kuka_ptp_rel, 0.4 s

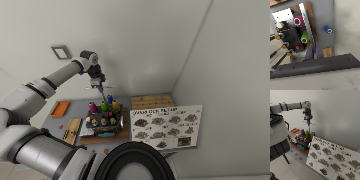R joints -79 102 86 104 78 90 60, 685 216 267, 1 0 -100, 100 9 1, 9. Torso joints 663. Base. Camera 250 -1 716, 69 -1 -72, -1 -100 0

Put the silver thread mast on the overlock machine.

PTP_REL {A1 0.04, A2 0.02, A3 0.09, A4 0.04, A5 0.11, A6 -0.04, A7 -0.03}
GRIP(24.3)
